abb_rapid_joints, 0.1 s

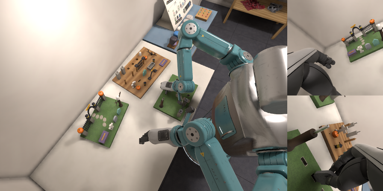R joints 122 32 -122 130 66 -98 114, 441 -224 81, -17 -32 -93, 91 -41 -3, 4, tips 16 36 125, 21 56 125, 4 54 126. L joints 136 38 -93 106 86 -85 68, 535 142 322, 0 0 -100, -100 0 0, 96, tips 15 12 123, 21 -106 124, 4 -106 125. Torso joints 205. Base. Camera 576 255 941, 2 -45 -89, -100 0 -2
T_ROB_R: MoveAbsJ [121.8,32.4,-121.8,129.6,66.4,-97.5,113.9], vmax, fine, tool0;
T_ROB_R: g_MoveTo 3.9;
T_ROB_R: Set_thumb [15.8,36.2,124.8];
T_ROB_R: Set_index [20.6,56.0,125.3];
T_ROB_R: Set_middle [4.5,54.2,126.4];
T_ROB_L: MoveAbsJ [136.0,38.2,-93.4,106.4,85.5,-85.4,68.4], vmax, fine, tool0;
T_ROB_L: g_MoveTo 96.0;
T_ROB_L: Set_thumb [15.2,12.0,123.1];
T_ROB_L: Set_index [21.2,-105.7,124.2];
T_ROB_L: Set_middle [4.1,-106.2,125.3];
Set_torso [204.8];
Set_base [0.0,0.0,0.0];

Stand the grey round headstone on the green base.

T_ROB_R: MoveAbsJ [121.2,32.3,-122.5,129.6,65.3,-97.0,113.7], vmax, fine, tool0;
T_ROB_R: g_MoveTo 0.0;
T_ROB_R: Set_thumb [16.2,49.5,120.3];
T_ROB_R: Set_index [20.5,48.7,122.6];
T_ROB_R: Set_middle [4.4,48.2,123.6];
